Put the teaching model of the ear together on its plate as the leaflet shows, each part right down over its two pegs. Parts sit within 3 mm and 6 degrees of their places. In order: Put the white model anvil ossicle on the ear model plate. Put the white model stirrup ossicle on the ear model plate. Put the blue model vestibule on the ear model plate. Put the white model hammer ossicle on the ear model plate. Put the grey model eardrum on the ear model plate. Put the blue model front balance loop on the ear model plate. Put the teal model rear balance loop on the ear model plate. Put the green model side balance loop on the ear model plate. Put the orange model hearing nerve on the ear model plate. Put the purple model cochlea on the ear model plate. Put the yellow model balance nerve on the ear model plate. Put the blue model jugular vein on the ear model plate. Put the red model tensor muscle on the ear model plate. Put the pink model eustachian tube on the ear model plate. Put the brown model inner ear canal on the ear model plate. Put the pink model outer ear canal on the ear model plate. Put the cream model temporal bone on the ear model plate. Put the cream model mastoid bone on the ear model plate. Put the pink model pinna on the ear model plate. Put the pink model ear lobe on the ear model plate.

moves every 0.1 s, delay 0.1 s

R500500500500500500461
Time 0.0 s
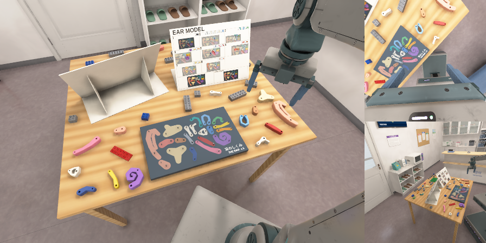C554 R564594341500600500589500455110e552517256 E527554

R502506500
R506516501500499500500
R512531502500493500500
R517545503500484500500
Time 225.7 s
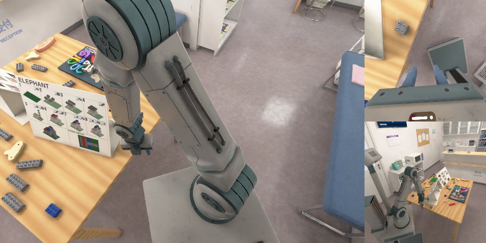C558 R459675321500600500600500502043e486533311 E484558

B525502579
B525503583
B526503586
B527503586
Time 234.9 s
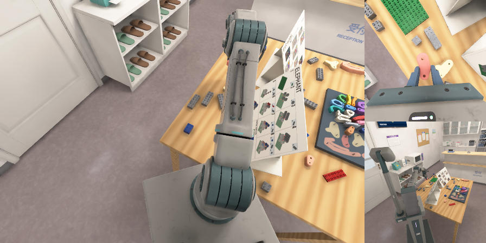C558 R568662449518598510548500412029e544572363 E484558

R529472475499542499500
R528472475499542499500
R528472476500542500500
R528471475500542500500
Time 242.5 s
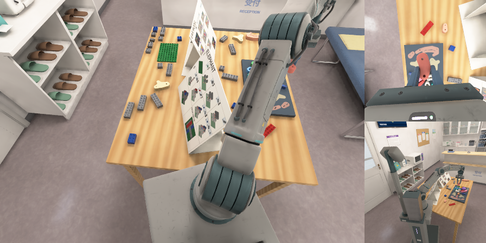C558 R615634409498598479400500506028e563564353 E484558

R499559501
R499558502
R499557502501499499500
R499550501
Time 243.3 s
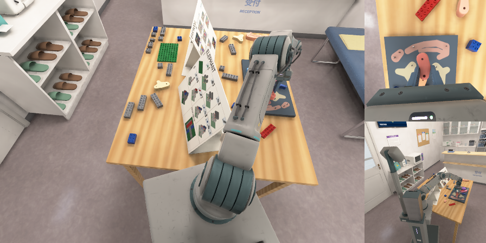C558 R615678409499598479400500503029e564583361 E484558

hold
hold
hold
R500501500501497501500
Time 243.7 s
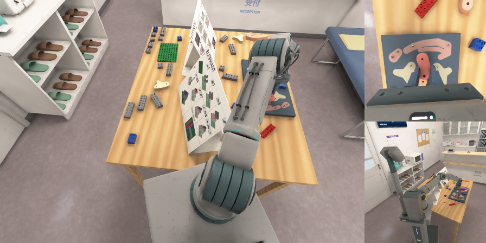C558 R615680410499598479400500503029e565585361 E484558

R501504501501494501500
R501507500501496501500
R500510500
R500510500
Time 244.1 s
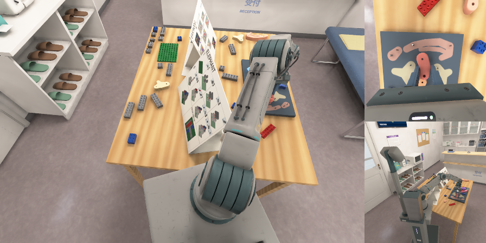C558 R615683410499598480400498498029e566586361 E484558

R500509501
R500508500
R500508499
hold
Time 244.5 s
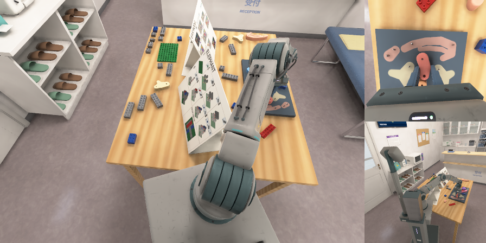C558 R615687410499598480400498498029e566588361 E484558

hold
R500501500500500500510
hold
hold
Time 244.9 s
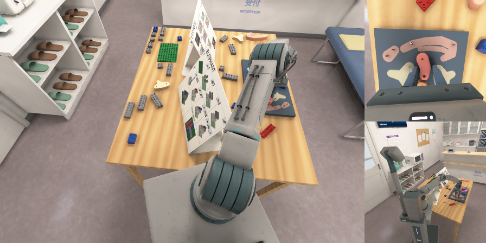C558 R615688410499598481400498498039e566589362 E484558

hold
R500498500
R500489500
R498478500
R491468500500499500500
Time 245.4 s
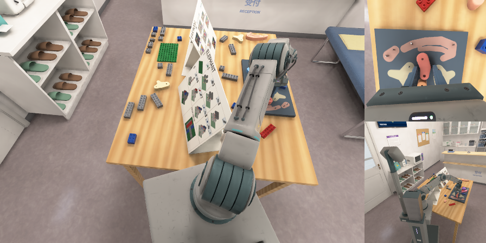C558 R615686410499598481400498498039e566588361 E484558

R483463500500497500540
R470459500501491500540
R459457501501484500528e471451488
R454457501502477501500e469450484
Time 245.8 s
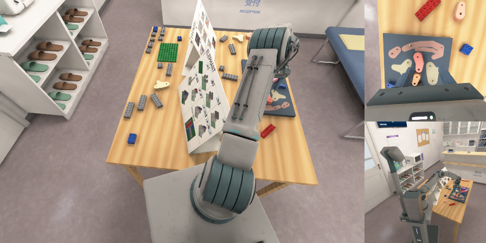C558 R608671410500598481400499491079e559574359 E484558

R454458501502472501500e469453481
R454459501503470501500
R453459502503469502500
R453458502502469502500
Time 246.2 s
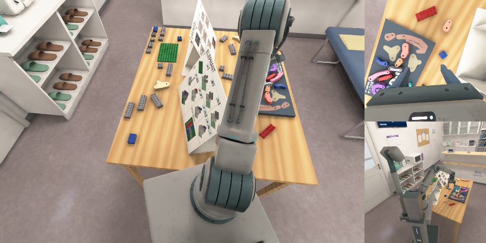C558 R588653410506599487412499453080e546553351 E484558

R453458502502469502500
R452459502502469503500
R451460502502469503500
R449464503501469503500
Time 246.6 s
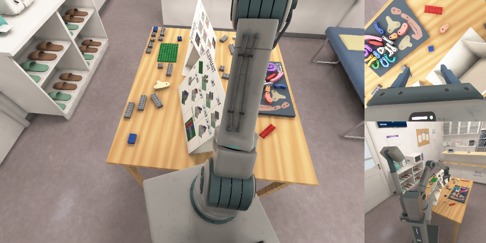C558 R567634411508600494443500418080e537539339 E484558

R445470505501469503500
R442481508501468503500
R440493510500469504500
R440508512499470504500
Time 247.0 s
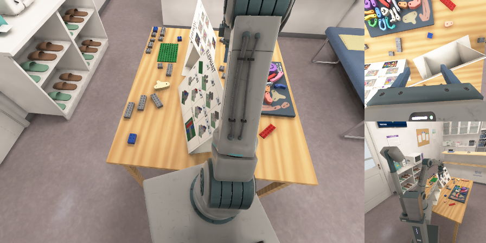C558 R543621412505600500487500401080e531532331 E484558

R443520514500472503500
R447531515500478503500e491517521
R451537516500485502500
R455541517500492501500
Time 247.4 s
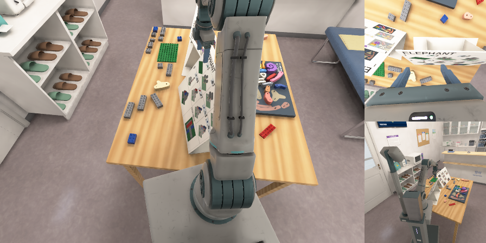C558 R518629417501600500528500404080e526536337 E484558

R456542516
R456542515
R456542516
R456543516
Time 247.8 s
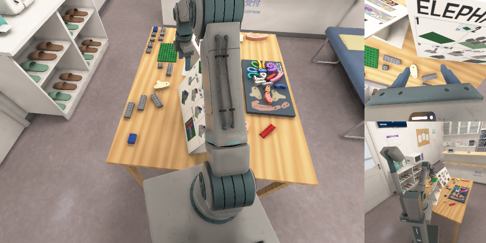C558 R499647424500600500535500406080e517548348 E484558

R456543516
R457542516
R459542515
R466542512
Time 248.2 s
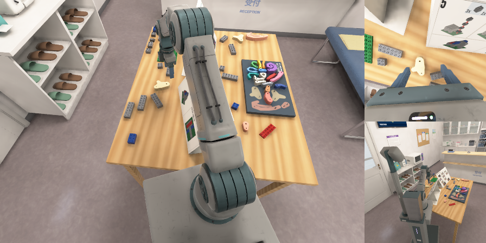C558 R479665431500600499534499406080e505566358 E484558

R474539509
R485530506
R494521503
R499511501
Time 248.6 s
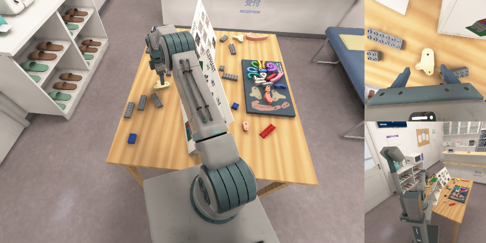C558 R468682435500600499534499406080e498583363 E484558

hold
hold
hold
R498510498
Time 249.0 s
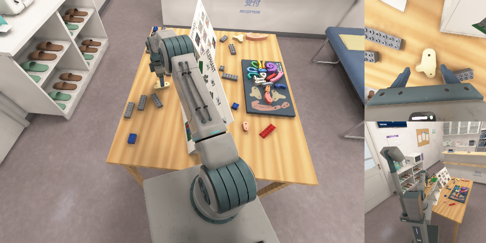C558 R467685435500600500534500406080e497585363 E484558

R496519497
R497521498
R499516500500500500474
R500509500
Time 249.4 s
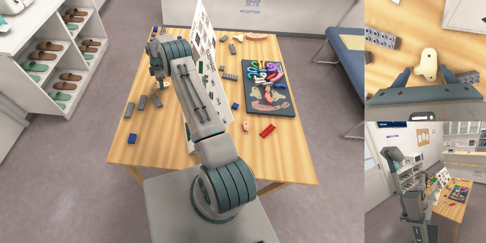C558 R466691434500600500534500406080e496589364 E484558

R500503500
hold
R500499500
R500488500
R500475500
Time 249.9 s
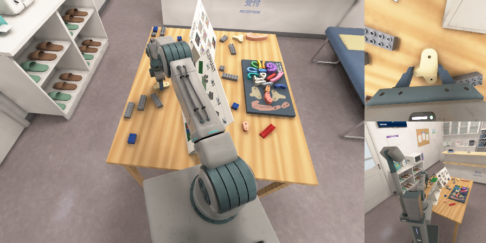C558 R466693434500600500534500406064e496591364 E484558

R503462500e507474495
R507456499500499500500
R516450498500496500500
R525446496500494500500
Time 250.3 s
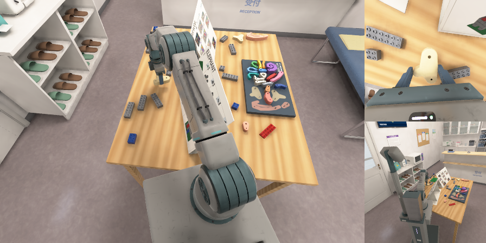C558 R467679434500600500535500406064e498580362 E484558

R534445495499492500500
R538447495499490500500
R539449495500488500500
R539449494500486500500
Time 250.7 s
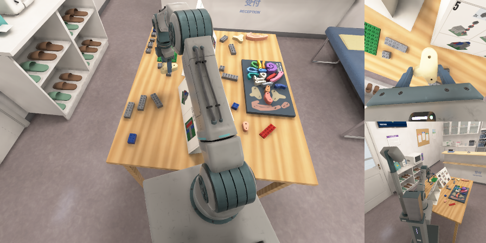C558 R481655432500600500546500411064e508562356 E484558

R540449494499485500500
R541451495499484500500
R543453495500484500500
R546455494500485500500
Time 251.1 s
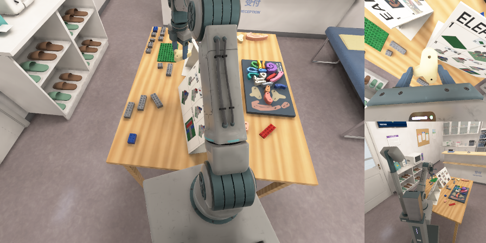C558 R498634430500600500565500424064e519549349 E484558

R550460494500485500500e529484486
R554467494499484500500
R558477494499484500500
R560487494500485500500
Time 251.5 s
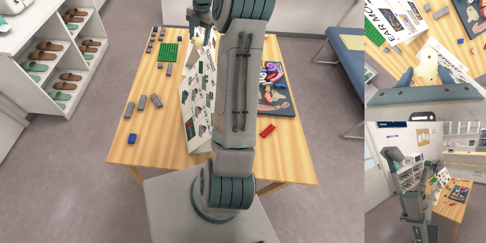C558 R520616428500600500581500441064e531541342 E484558

R562499494500485499500
R563510494500485499500
R559522493500484500500
R555530492500484500500
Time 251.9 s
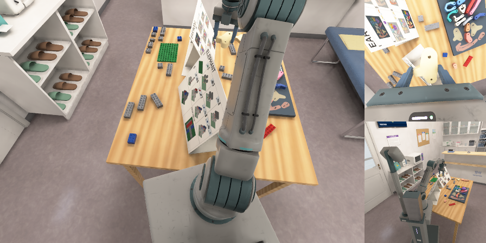C558 R546615426500600500592500461064e543540340 E484558

R551537492500485500500
R547543493500485500500
R542547493500484500500
R539549492500484500500e529520505
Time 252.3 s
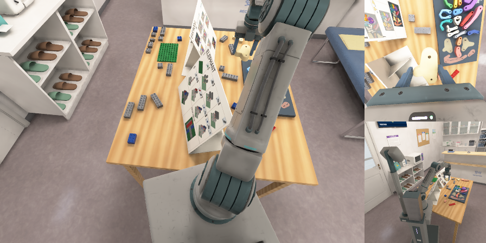C558 R569631423500600500599500483064e555545341 E484558

R537551492500486499500e529522506
R537552492500487499500
R536552493501489500500
R535551493501492500500
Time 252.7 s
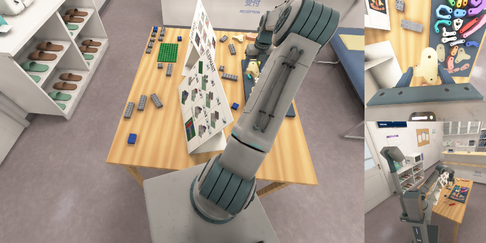C558 R586653420500600499600500506064e567555344 E484558

R531547493500495500500
R523542495500497500500
R514532497
R507522498
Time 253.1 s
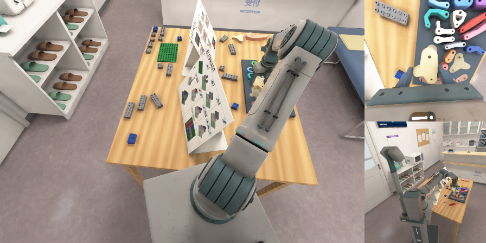C558 R599674418499600500599501515064e577568347 E484558

R503511499
hold
hold
hold
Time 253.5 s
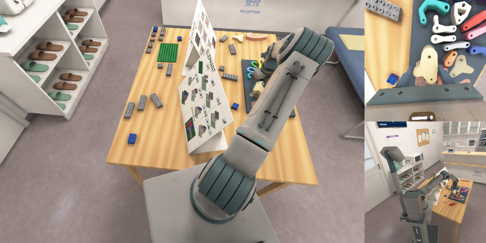C558 R601680417500600500599500515064e578572348 E484558

hold
R500501502
R500504502501500499500
R500508502
R500510501
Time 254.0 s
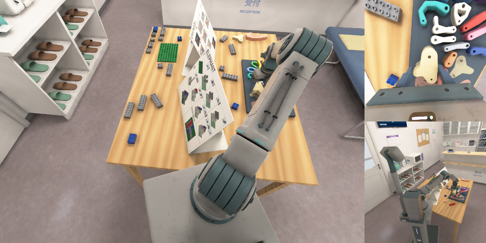C558 R601681418500600500599500515064e578573349 E484558

R500511500
R500511500
R500509500
R500507500
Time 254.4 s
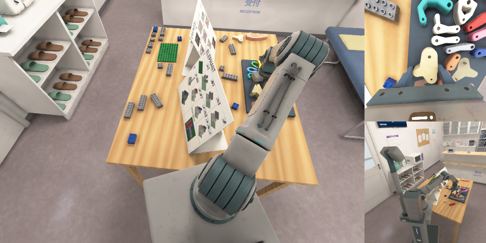C558 R601686418501600501599499515064e578576350 E484558

R500504500
hold
hold
R500500500500500500510
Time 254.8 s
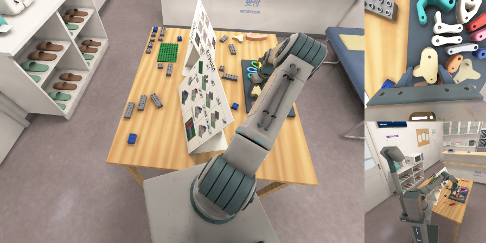C558 R601688418501600501599499515064e579577351 E484558

hold
hold
hold
R500498500
R500489500
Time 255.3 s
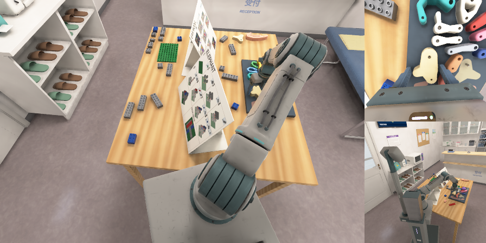C558 R601688418501600501599499515074e579577351 E484558

R500479498
R502475486
R504476470500499500513
R508484453500498500500
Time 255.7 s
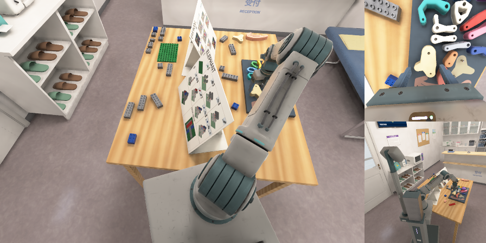C558 R602681416501600501599499515074e578571347 E484558

R510492441500497500500
R510498435499497501500
R510498434499497501500e512474463
R510498435499497500500e511477462
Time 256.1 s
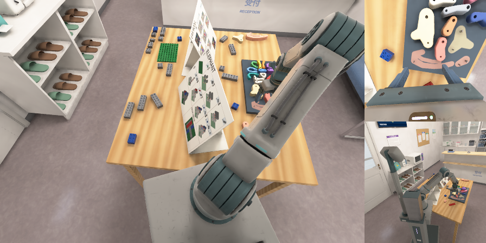C558 R606676392501600501598499519087e581556334 E484558

R510498435500496500500e509479463
R510499435500496501500e508481464
R510499435499497501500e507484464
R509499439499497500500e506487465
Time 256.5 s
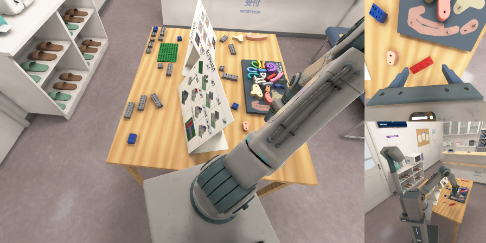C558 R611676364500600501597499524087e586546318 E484558

R508499444e505489467
R507499455e503492474
R505499469e502495482
R502499484499499501500e501497491
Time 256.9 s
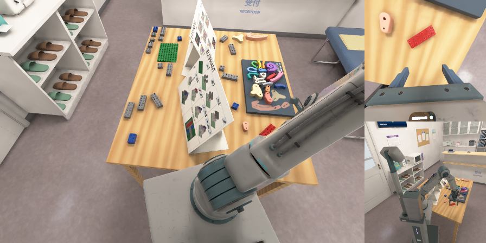C558 R615675340500600500596499527087e588541304 E484558

R501500495
R501500500500500500500
hold
hold
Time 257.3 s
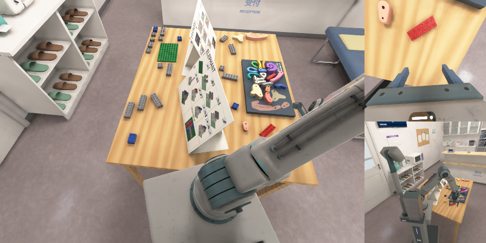C558 R615675336500600500596500527087e588541301 E484558

hold
B498500503
B495500508
B491500514
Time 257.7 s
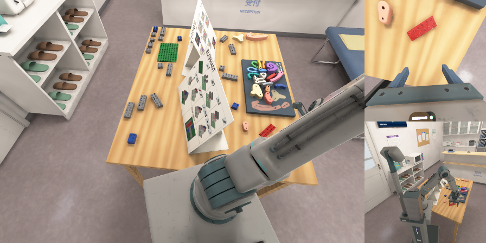C558 R616675336500600500596500527087e588540301 E484558

B488500520
B484500525
R499500500 B481499531
B477499536
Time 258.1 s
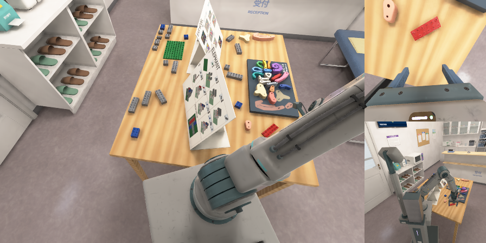C558 R616675336500600500596500527087e588540301 E484558

B474499540
R500500500 B471499543
B469499549
B466498555
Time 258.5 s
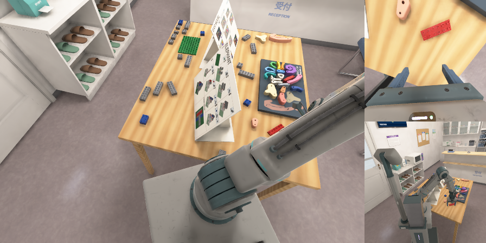C558 R615675336500600500596500527087e588540301 E484558

B462498559
R500500500 B459498562
B457497565
B456497570
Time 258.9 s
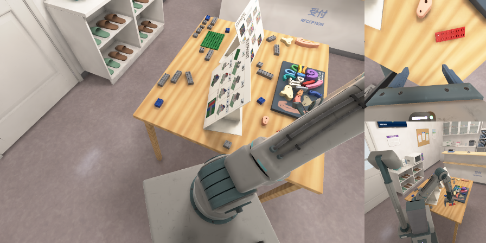C558 R615675336500600500596500527087e588540302 E484558

B454497573
R500500500 B452496574
B450496578
B448496579
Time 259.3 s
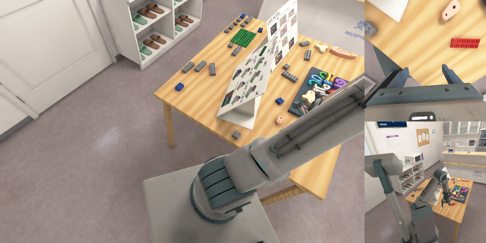C558 R615675336500600500596500527087e588540302 E484558

B447496580
B446495583
B446495584
B445495584
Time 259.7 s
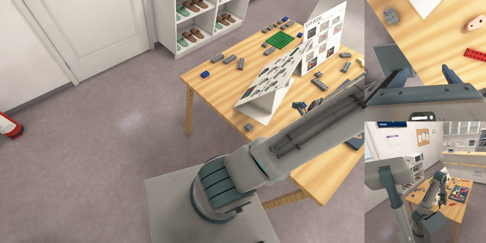C558 R615675336500600500596500527087e588540302 E484558

B445495583
B445495584
B445495584
B446495583
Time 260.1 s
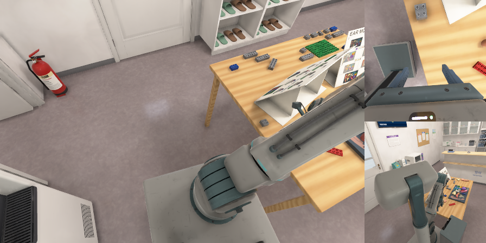C558 R615675336500600500596500527087e588540302 E484558

B446495582
B447495581
B448495579
B450495577
